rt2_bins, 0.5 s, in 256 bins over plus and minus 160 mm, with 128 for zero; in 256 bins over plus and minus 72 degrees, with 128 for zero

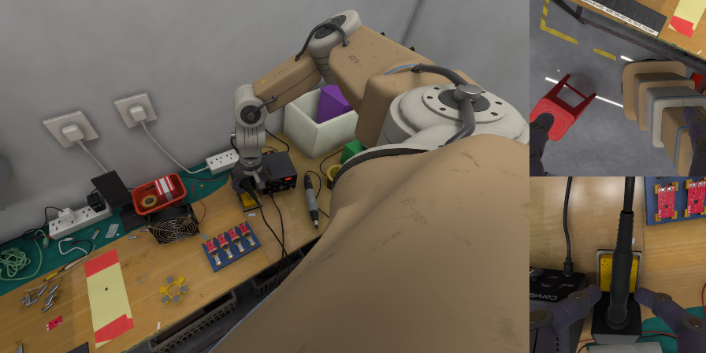R 357 -411 88, 9 -5 -100, 56 83 1, 32, tips 0 -25 146, 0 24 146. L 279 284 339, 0 0 -100, 0 -100 0, 126, tips 0 75 146, 0 -74 147. Base. Head -55 50. Camera 61 -64 689, 37 -53 -77, -82 -57 0

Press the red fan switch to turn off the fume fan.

0 127 128 146 128 128 128 189 128 128 128 128 128 128 128 128 128 128 128 128 0 128 128 128 128 128 128 128 128 128 128 128
